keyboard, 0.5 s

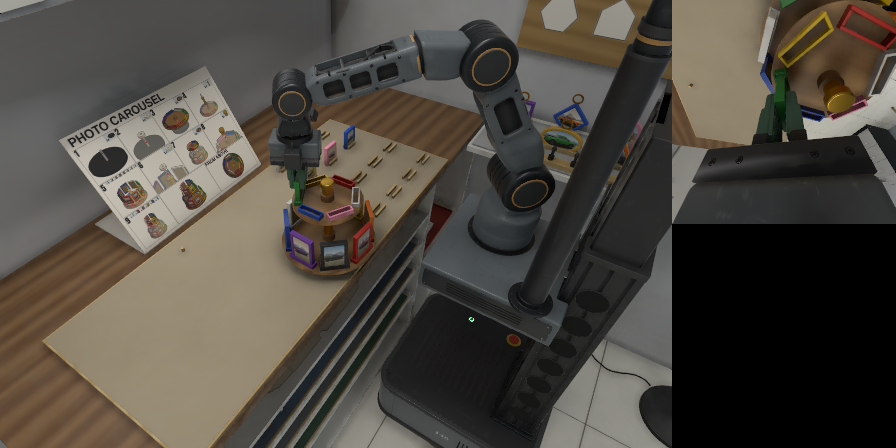R -83 564 727, -1 100 -1, 100 1 -8, 9. Base. Camera 770, -1 69 72, 100 1 0

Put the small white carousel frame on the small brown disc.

> r2 z18
